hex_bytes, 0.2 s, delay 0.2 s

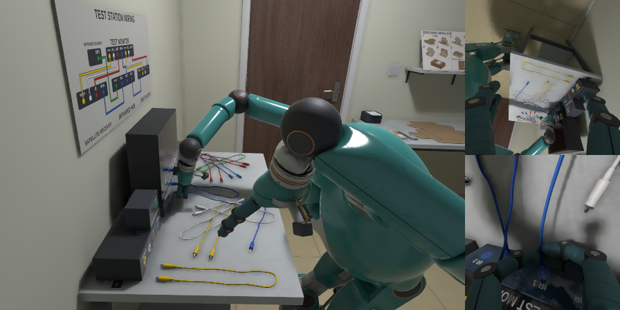R -172 578 989, -19 92 34, 4 35 -94, 4, tips 0 -12 130, 12 7 130, -12 10 132. L 70 314 434, -12 90 41, -97 -1 -26, 126, tips 0 75 145, 12 -74 147, -12 -74 147. Base. Camera 613, 1 38 92, 100 -4 0

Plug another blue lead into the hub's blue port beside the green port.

7D281C8138097A7827FFF80081A7F48007F38008007F4800800800800800800800000800800800800800800800800800800800800
